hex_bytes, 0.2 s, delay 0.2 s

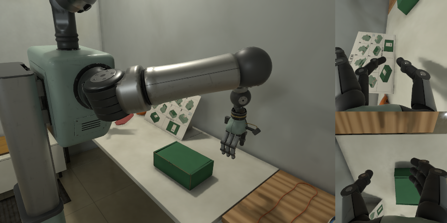R 300 498 828, 7 100 6, -72 9 -69, 87, tips 0 -53 145, 23 52 146, 0 52 147, -23 51 147. L -242 547 1341, 92 32 -24, -38 87 -32, 23, tips 0 22 145, 23 -102 130, 0 -19 147, -23 -102 129. Base. Camera 702, 1 38 93, 100 -2 0

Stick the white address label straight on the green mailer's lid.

7F48037F98008008004D78008008008008008008008008008008008007FB8057F6800800800D018008008008008008008008008008008008007FFA9E805
